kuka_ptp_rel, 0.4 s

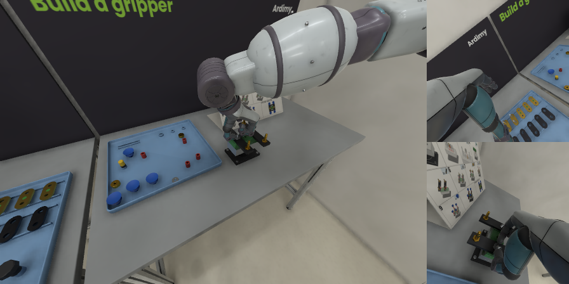R joints 150 43 -117 126 88 -105 161, 603 -214 102, 5 4 -100, 12 -99 -3, 7, tips 24 37 134, 27 74 135, 9 55 81. L joints 44 82 37 116 88 -104 21, 505 547 357, 0 0 -100, -100 0 0, 119, tips 21 14 152, 30 -130 154, 6 -130 154. Torso joints 365. Base. Head -15 42. Camera 238 -22 442, 72 -19 -67, -26 -97 0

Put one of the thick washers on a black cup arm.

R: GRIP(5.9)
R: SET_thumb({thumb_x -0.3, thumb_y -3.3, thumb_z 1.4})
R: SET_index({index_x -0.7, index_y 3.8, index_z 1.8})
